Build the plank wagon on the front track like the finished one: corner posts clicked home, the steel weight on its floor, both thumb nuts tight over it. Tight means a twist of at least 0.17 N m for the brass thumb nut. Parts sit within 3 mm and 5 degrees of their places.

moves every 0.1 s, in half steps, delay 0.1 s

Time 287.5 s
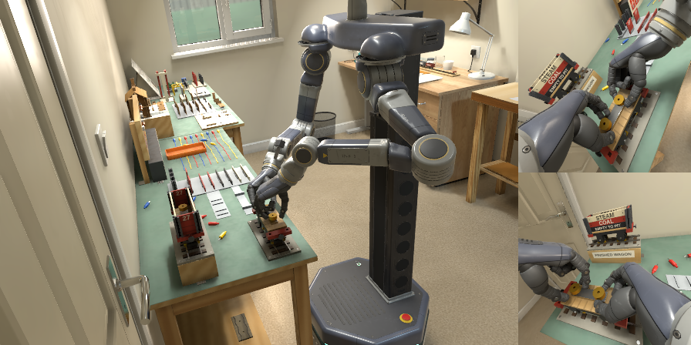C526 R486660515521563425404498472008t519530623i517563624m507543572r490540564l479539558e527644633 L492655500500600501598500481030t515476624i524431625m506430625r490460566l478461559e587604457

L499500498499440502500
L499502498500464500500
L501502498499484498500
hold
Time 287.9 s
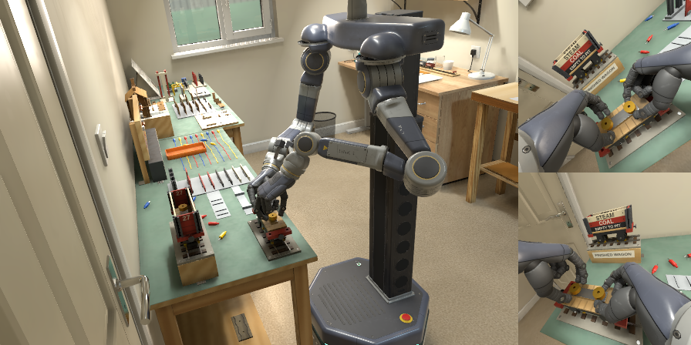C526 R486660515521563425404498472008t519530623i517563624m507543572r490540564l479539558e527644633 L492655499499600501598501520030t515476624i524431625m506430625r490460566l478461559e586618466

hold
hold
hold
L499502498
L499504498
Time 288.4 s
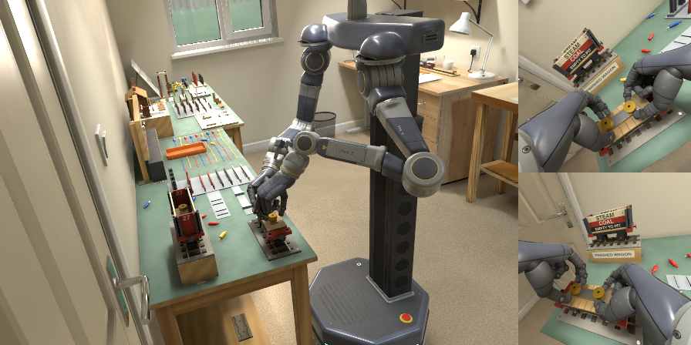C526 R486660515521563425404498472008t519530623i517563624m507543572r490540564l479539558e527644633 L492655499499600500598500520030t515476624i524431625m506430625r490460566l478461559e585618466

hold
L500502500
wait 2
Lt500495500i500504500m500504500
hold
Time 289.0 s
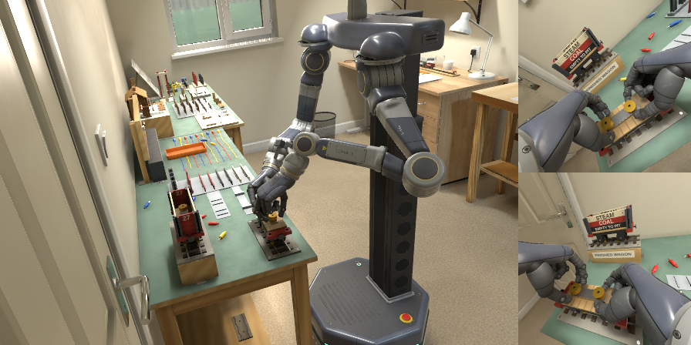C526 R486660515521563425404498472008t519530623i517563624m507543572r490540564l479539558e527644633 L492656499500600500598500520030t515476624i524431625m506430625r490460566l478461559e585618466

Lt500495500i500505500m500504500
Lt500495500i500505500m500504500
Li500505500m500504500
Lt500501500i500505500m500504500
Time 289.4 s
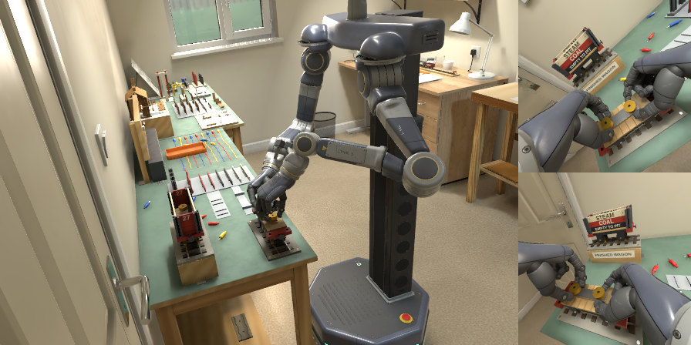C526 R486660515521563425404498472008t519530623i517563624m507543572r490540564l479539558e527644633 L492656499500600500598500520019t515471625i524436625m506435625r490460566l478461559e585618466

Lt501496499i499502500m500501500
Lt501490497i499503498m500503498r500500498l501500498
Lt502484495i499505497m500505497r500500497
Li499506498l501500497
L500500500500514500500t501486496m500506498r500500497
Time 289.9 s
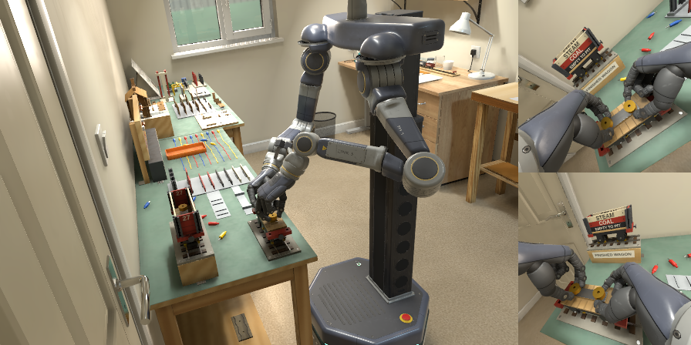C526 R486660515521563425404498472008t519530623i517563624m507543572r490540564l479539558e527644633 L492656499500600500598500520017t515469624i524437625m506436625r491460563l479461557e585618466

L499500502500548500500i499507498r499500497l500500498
L500502500500574500500l500500498
L500502500500582500500r500500497l500500498
L500500500501582498500
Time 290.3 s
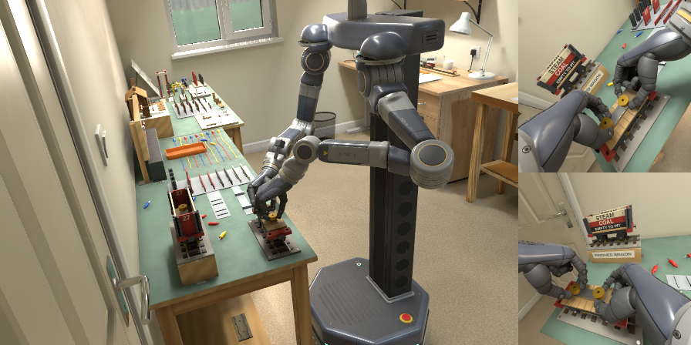C526 R486660515521563425404498472008t519530623i517563624m507543572r490540564l479539558e527644633 L492656499500600500598500481016t515469624i524438625m506437625r490460561l479460555e587608460

L500500500502580499500r500499497l500499498
L500500500502578501500
L499500502502582501500
L499500502502586501500t500486496r500499499l500499498
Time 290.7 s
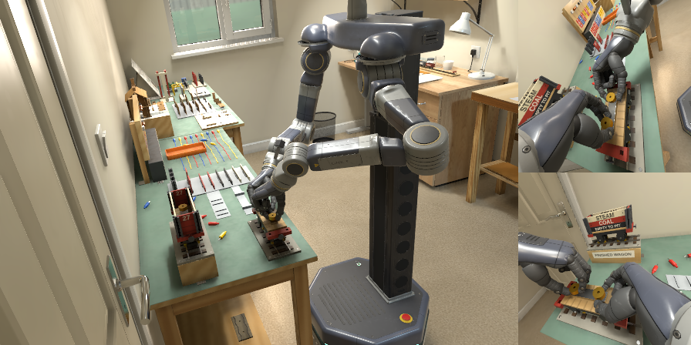C526 R486660515521563425404498472008t519530623i517563624m507543572r490540564l479539558e527644633 L492656499500600500570500429016t516469624i524438625m506437625r490459558l478460553e581595453

L499500502502586501500
L501500504500586500500
L501500504500588500500r500499499e412490507
L501500504501588498500
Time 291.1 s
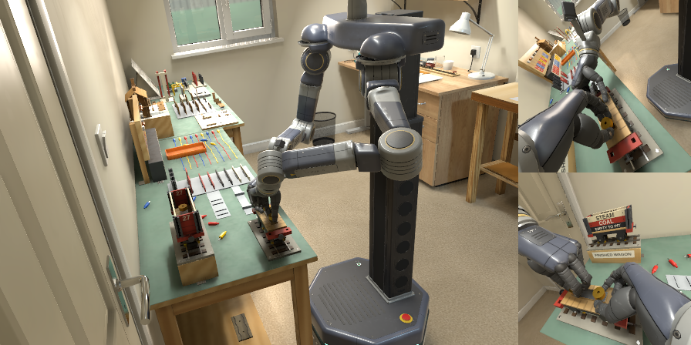C526 R486660515521563425404498472008t519530623i517563624m507543572r490540564l479539558e527644633 L491656499500600500513500401016t516469624i524438625m506437625r490458557l478459551e567596453

L501500504501586498500
L501500502500586500500e412480522
L501500502500588500500
L501500504498588499500
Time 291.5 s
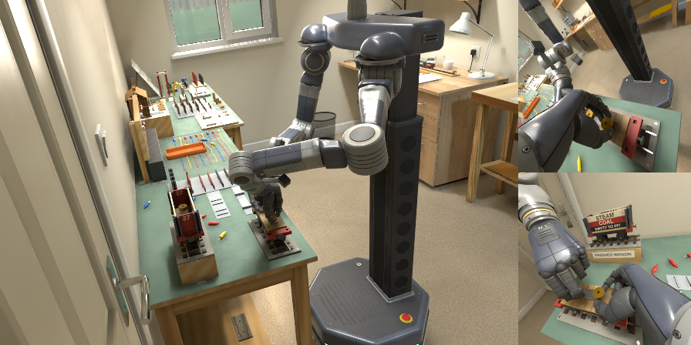C526 R486660515521563425404498472008t519530623i517563623m507543572r490540564l479539558e527644633 L491656499499600501451500413016t516469624i524438625m506437625r490458556l478459551e548593457

L503500505498588499500e428478533
L503500503499582498500
L503500503499550498500
Lt498486496i499505499
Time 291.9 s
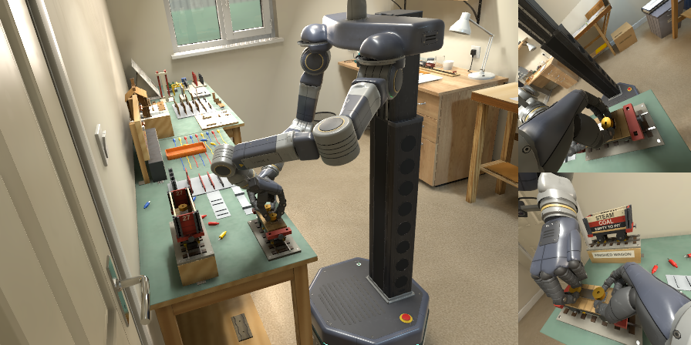C526 R486660515521563425404498472009t519529623i517563623m507543572r490540564l479539558e528644634 L491656499500600500410500456016t516469624i524438625m506437625r490458556l478459551e534588463

R504526499 L504500501500504500500
hold
hold
L500500500500500500500
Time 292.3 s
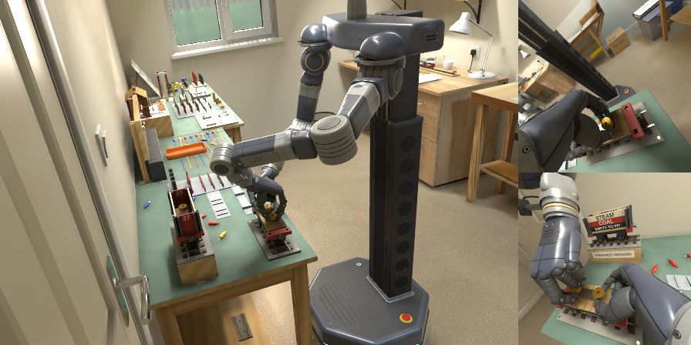C526 R486660515521563425404498472009t519529623i517563623m507543572r490540564l479539558e528644634 L491656499500600501409500459017t516469624i524438625m506437625r490458556l478459551e532588464

hold
hold
hold
L500500500500500500500
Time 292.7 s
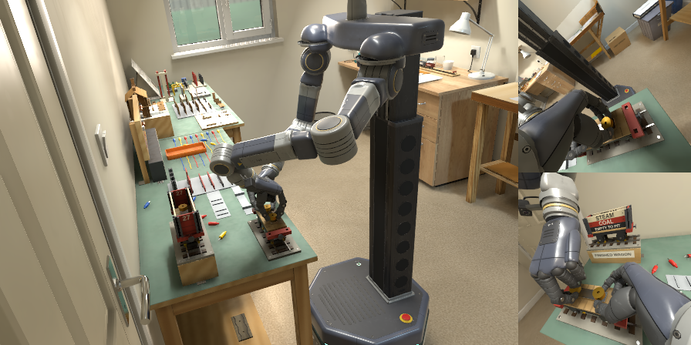C526 R486660515521563425404498472009t519529623i517563623m507543572r490540564l479539558e528644634 L491656499500600501409500459017t515469624i524438625m506437625r490458556l478459551e532588464

hold
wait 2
L502500501498498499500t499488496
L503500503498488499500t499494498i499503499m500503499
L503500503498474499500t501500500i500499500m500499500
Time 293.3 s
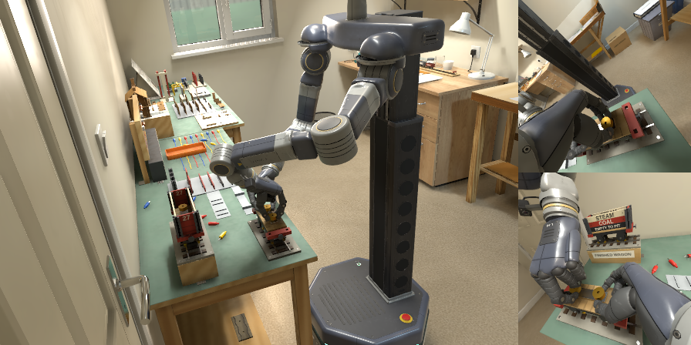C526 R486660515521563425404498472009t519529623i517563623m507543572r490540564l479539558e528644633 L491656499500600501409500458017t515469624i524438625m506436625r490458556l478459551e532588464

L503500503498444499500t500501500i500498500m500498500e537512480
L503500503500414500500t501502500i500496500m500497500
L504500499500400500500t500503500i500496500m500496500e581524466
L502500499500398500500t501504500i500495500m500496500r500501502l500501501
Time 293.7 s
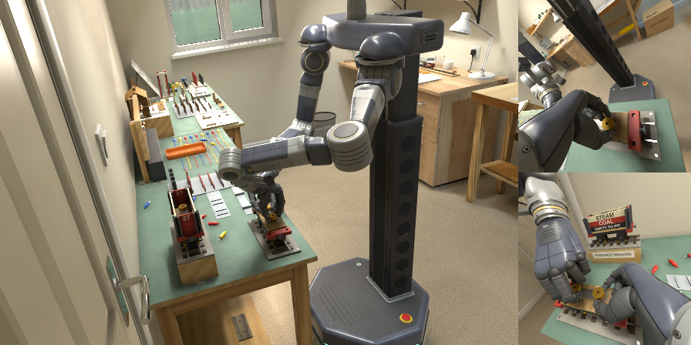C526 R486660515521563425404498472009t519529623i517563623m507543572r490540564l479539558e528644633 L491656499500600500440500420023t514473625i524435625m506434625r490458556l478459551e541591460

L502500501502400501500t501504500r500501504l500501503e597522475
L500500500502400501500t500502500l501502506
L501500498500398500500r500501506e600514488
L500502500500400500500
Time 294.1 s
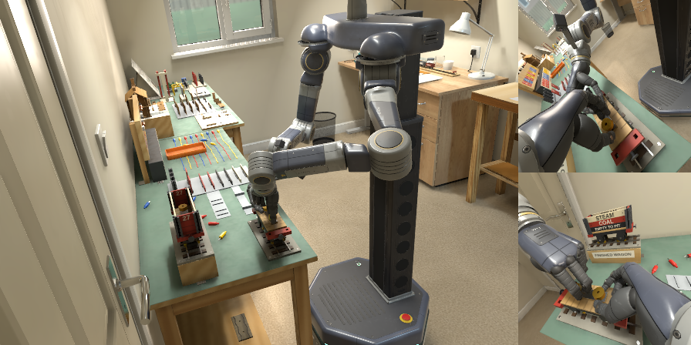C526 R486660515521563425404498472008t519530623i517563623m507543572r490540564l479539558e528644633 L491656499500600500513500401030t515476625i524431625m506431625r490459560l478461555e561596454

L500500500500404500500r500501505l500500502e585500496
L502500501500406500500r500500502l500500502e572502503
L501500502500410500500r500500502e566540522
L499500502500412500500l500500502e554568537
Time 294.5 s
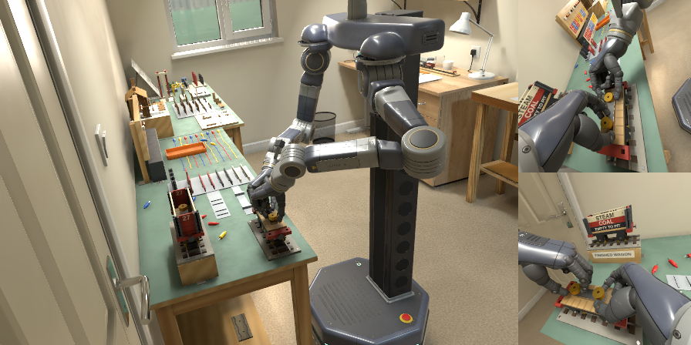C526 R486660515521563425404498472008t519530623i517563623m507543572r490540564l479539558e528644634 L492656499501600500575499434030t515476625i524431625m506431625r490460565l479461558e580597453

L498500499500410500500
L498500499500408500500
L496500499499416502500
L497498497498436501500
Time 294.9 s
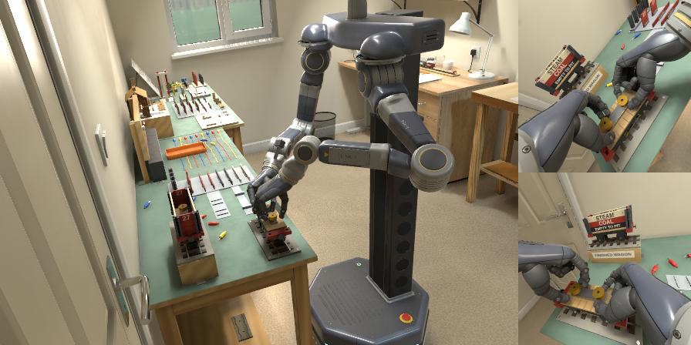C526 R486660515521563425404498472008t519530623i517563624m507543572r490540564l479539558e528644634 L492656500500600501600500495030t515476625i524431625m506431625r490460566l478461560e588612462

L499500496498460499500
L499502498499482498500
hold
L501502498
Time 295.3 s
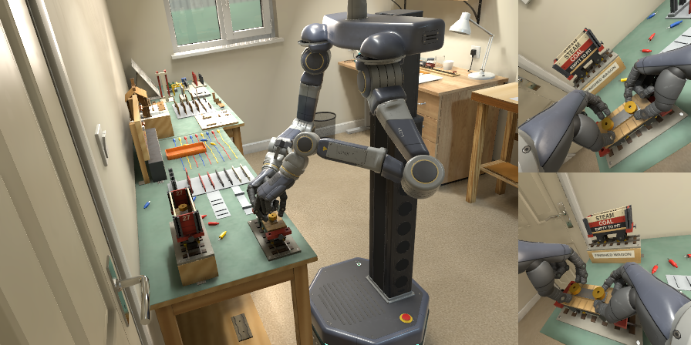C526 R486660515521563425404498472008t519530623i517563624m507543572r490540564l479539558e528644633 L491656499499600500598501521030t515476625i524431625m506431625r490460566l478461560e586621469

L501502498500500500500
hold
hold
L500500500t500494500i500505500m500505500
hold
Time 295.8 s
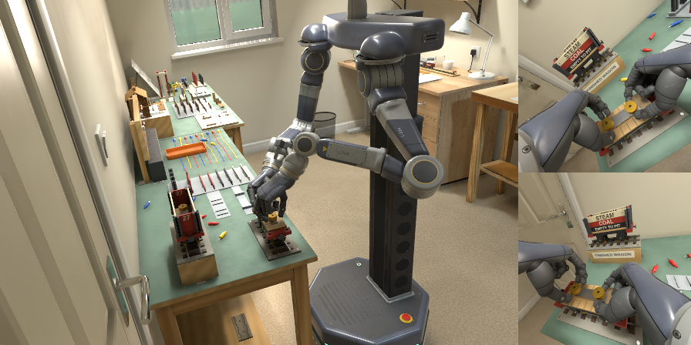C526 R486660515521563425404498472008t519530623i517563624m507543572r490540564l479539558e528644633 L491656499499600500598501521030t515476625i524431625m506431625r490460566l478461560e586621469

Lt500494500i500505500m500505500
Lt500495500i500505500m500505500
Lt500500499i500505500m500505500
Lt500501500i499501500m500505500
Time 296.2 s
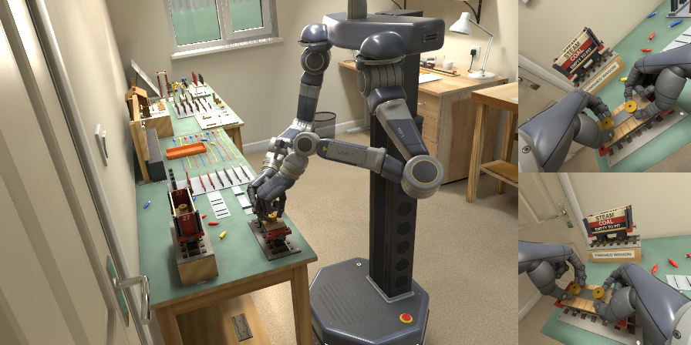C526 R486660515521563425404498472008t519530623i517563624m507543572r490540564l479539558e528644633 L491656499499600500598501521020t515471625i524436626m506436625r490460566l478461560e586621469

Lt501493498i499503499m500501499
Lt501487497i499504498m500503498r500500497l501500498
Lt502482495i499507498m500505497
Ll501500497
L499500502500514500500t502485496r500500497l501500497
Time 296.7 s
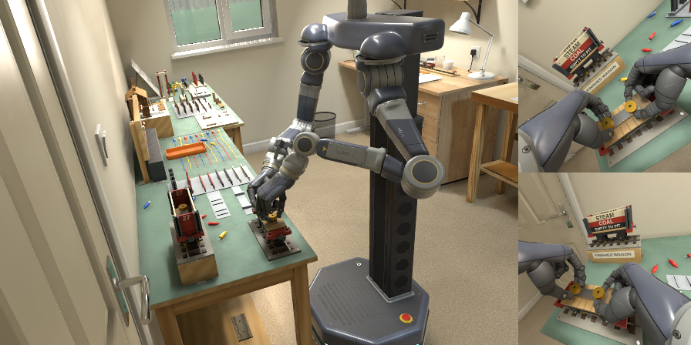C526 R486660515521563425404498472008t519530623i517563624m507543572r490540564l479539558e528644633 L491656499500600500598500521017t515469624i524437625m506438625r491460564l479461558e586621469

L499502502500548500500i499508498
L499502502501576498500r499500497l500500498
L502502501501584498500r499500497l500500498
L500502500502586501500e482428455
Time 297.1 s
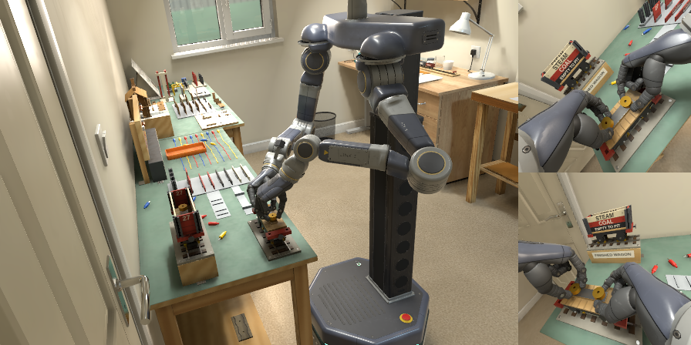C526 R486660515521563425404498472008t519530623i517563623m507543572r490540564l479539558e528644633 L491656499500600500599500489016t515469624i524437626m506438625r490460561l479461555e588612462

L499502502502586501500t502486496i498508497m499506497r500499497l500499498
L499502502500586500500
L499502502500586500500
L501500502502588499500t501486496m500505498r500499499l500499498
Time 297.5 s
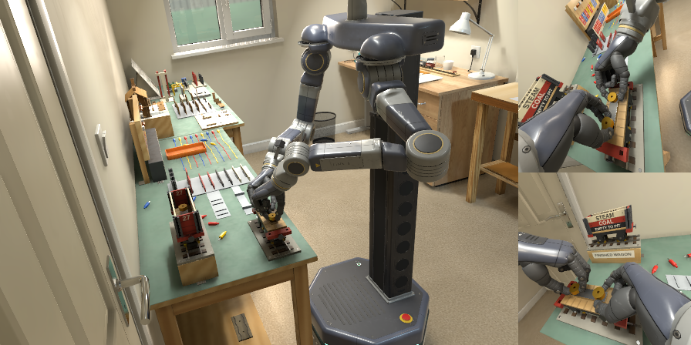C526 R486660515521563425404498472008t519530623i517563623m507543572r490540564l479539558e527644633 L491656499500600499573500431016t515469624i524437625m506438624r490459558l479460553e581600455

L501500502502588499500
L501502502500586500500e418488503
L501500502500586500500r500499499l500499499
L501500502500586500500
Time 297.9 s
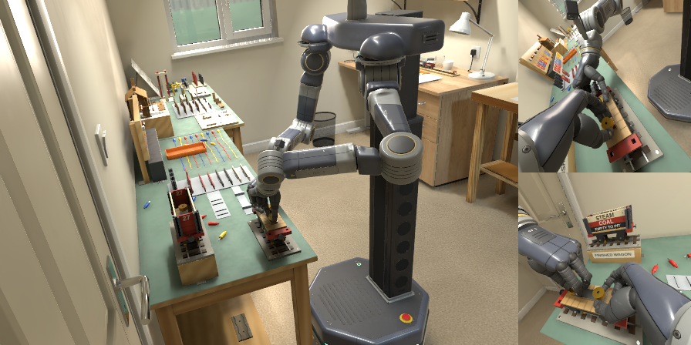C526 R486660515521563425404498472009t519529623i517563623m507543572r490540564l479539558e528644634 L491656499500600500516500401016t515469624i524437625m506438624r490458557l478459551e565599454

L501500502500586500500e414478516
L502500501500586500500
L502500501500586500500e420474524
L502500501498586499500
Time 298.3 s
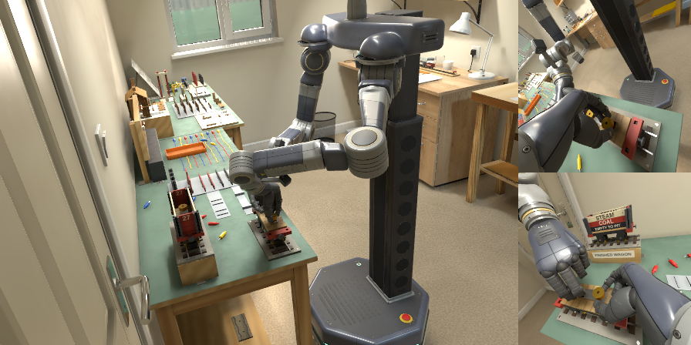C526 R486660515521563425404498472009t519529623i517563623m507543572r490540564l479539558e528644634 L491656499500600501453500412016t515469624i524437625m506438624r490458556l478458550e547595458

L502500501498586499500
L502500501500574500500e448480526
L502500501500540500500t499485496r499499500
L502500499498512499500
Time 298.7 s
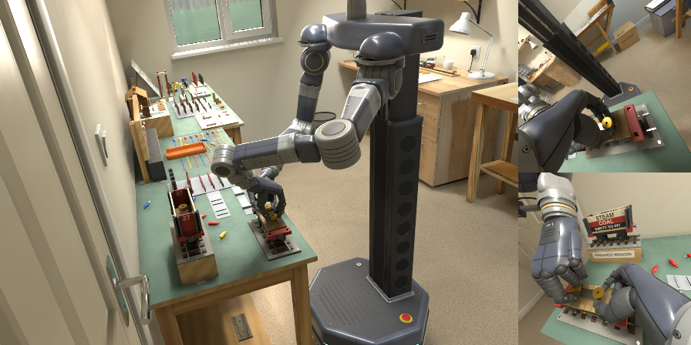C526 R486660515521563425404498472009t519529623i517563623m507543572r490540564l479539558e528644634 L491656499500600501411500455016t516469625i524437625m506439624r490458556l478458550e534590464

hold
hold
L502500501500488500500t500491497i500504499m500502499
L502502501500472500500t500498500i500501500m500501500
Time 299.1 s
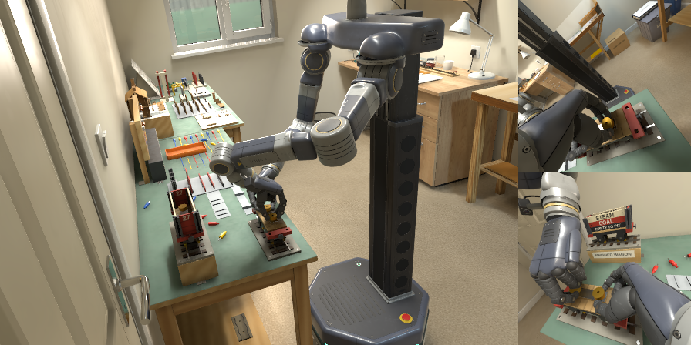C526 R486660515521563425404498472009t519529623i517563623m507543572r490540564l479539558e528644634 L491656499500600500408500460016t514469625i524437625m506439624r489457556l478458550e532589464

L502502499500442500500t500501500i500499500m500499500
L502502499499412502500t501502500i500497500m500498500e564522469
L502502499498400499500t501503500i500495500m500496500
L502500499500398500500t502505499i500494500m500494500r500501501l500501501e593526469
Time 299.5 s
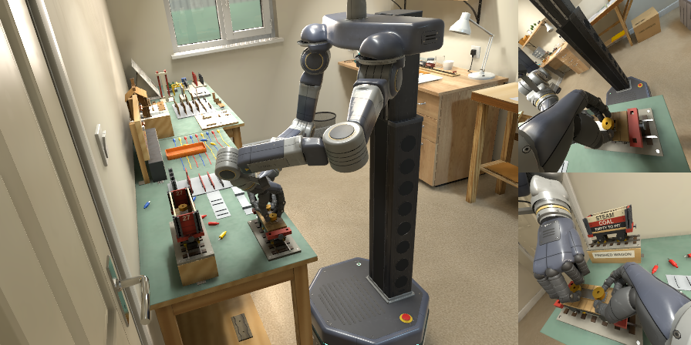C526 R486660515521563425404498472009t519529623i517563623m507543572r490540564l479539558e528644633 L491656499500600500432500427021t513472625i524436625m506437625r489457556l478458550e541593460

L501500498500396500500i500497500r500500503l501503503
L501500498500398500500t500502499i500498500r500501505l500501504e601522482
L500500500499398502500r500501503l501502504
L500500500499400502500t500499500r500502506l501501505e599514496
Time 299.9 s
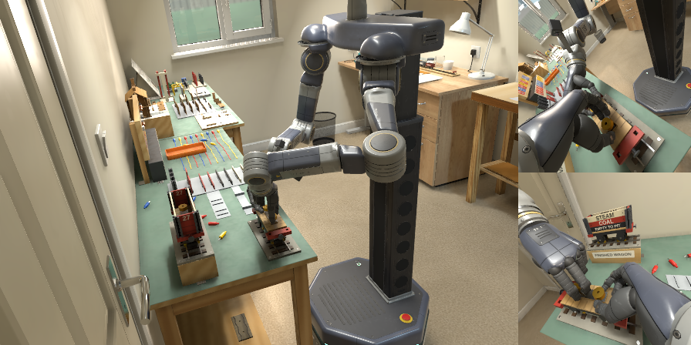C526 R486660515521563425404498472008t519530623i517563623m507543572r490540564l479539558e528644634 L491656499501600500503500400030t515477624i524431625m506431625r490458559l478460553e561598455

L499500502502402501500l501501504
L500500500500406500500r500501505l501500503
L501502502500410500500r500500502e560524516
L501500502500414500500l500500501e548544527
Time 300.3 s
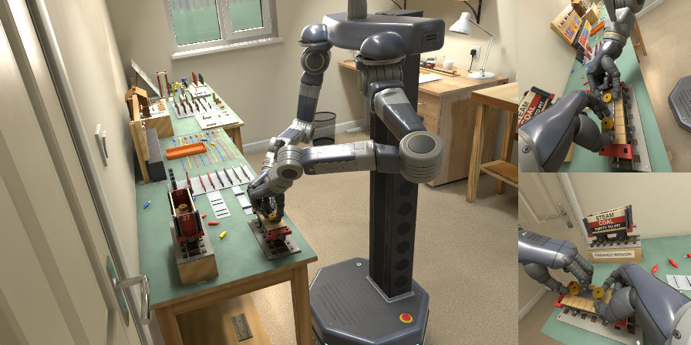C526 R486660515521563425404498472008t519530623i517563623m507543572r490540564l479539558e528644634 L491656499500600500570500428030t515476624i524431625m506431625r490460565l479461558e580600455

L499500502500414500500l500500501
L498500499500412500500
L497500497500416500500
L497500497500434500500
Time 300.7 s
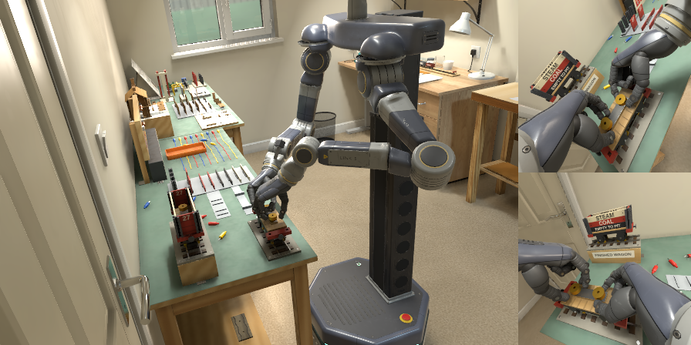C526 R486660515521563425404498472008t519530623i517563623m507543572r490540564l479539558e528644633 L492656499500600501599500485030t515476624i524431625m506431625r490460566l479461559e588612462

L499500498500456500500
L499500498498478499500
L501502498
hold
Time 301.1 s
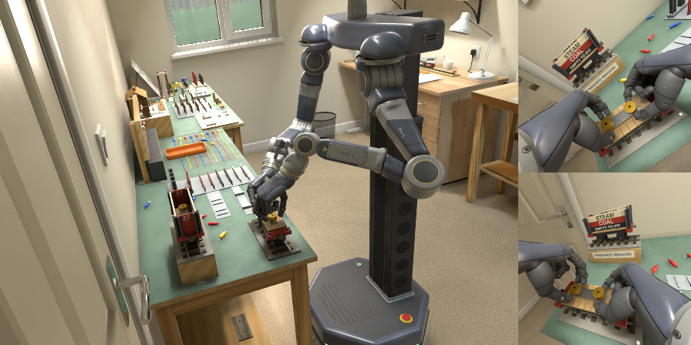C526 R486660515521563425404498472008t519530623i517563623m507543572r490540564l479539558e528644633 L491656499499600501598501521030t515476624i524431625m506431625r490460566l479461559e586621469

hold
Lt500496500i500505500m500504500
hold
Lt500496500i500505500
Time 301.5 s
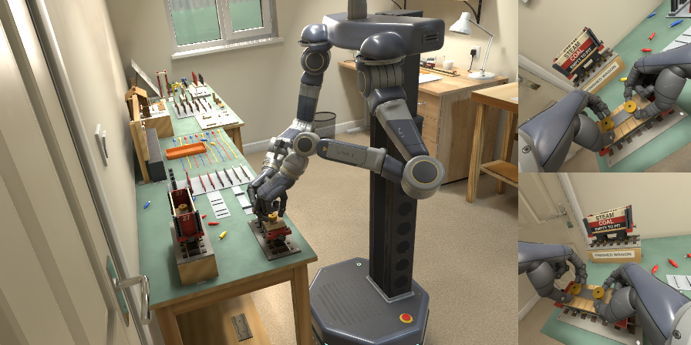C526 R486660515521563425404498472008t519530623i517563623m507543572r490540564l479539558e528644633 L491656499499600500598501521026t515474624i524433625m506433625r490460566l479461559e586621469

Lt500497500i500505500m501504500
Lt500497500i500505500
Lt500497500i500505500m500504500
Lt500498500i499502500m500501500
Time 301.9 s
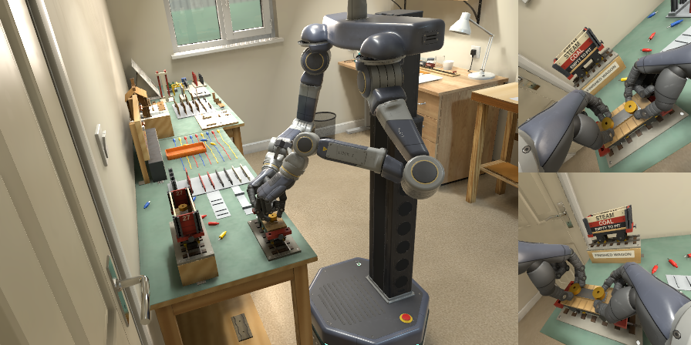C526 R486660515521563425404498472008t519530623i517563623m507543572r490540564l479539558e528644633 L491656499499600500598501521019t515471624i524438626m507436625r490460566l479461559e586621469

Lt501493498i499503499m499503499r500500498l500499499
Lt501487496i498506497m500505497r500500497l501500497
Ll501499497
L500500500500512500500i499507498m500506498r500500497
L500502500500544500500t501489497r500500497l501499498
L500502500500574500500l500500498
